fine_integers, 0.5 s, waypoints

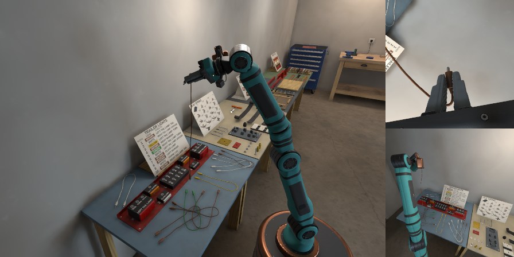R 748 -10 1576, 88 -23 -42, 47 60 65, 11. Base. Camera 760 895 1859, -3 -87 -49, -100 4 -1
74841,-1037,157607,10137,17467,3380,1090,0,0,0

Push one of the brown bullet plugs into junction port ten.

74932,-1056,157521,10134,17500,3381,11,2,0,0
